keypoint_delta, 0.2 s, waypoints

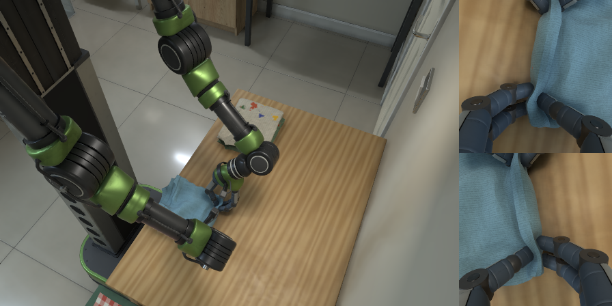R -87 1003 437, 3 94 35, 84 17 -52, 2, tips 0 -9 142, 12 9 145, -12 11 145. L -36 1003 544, -25 94 -24, -93 -16 34, 2, tips 0 9 143, 12 -10 145, -12 -10 145. Base. Camera 1805, 0 81 59, 100 1 0

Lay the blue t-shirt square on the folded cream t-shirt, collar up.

R499497500504500498496499503t500524486i500480490m500479490 L500498500504500499496499502t500475485i500520490m500520490 B499500500
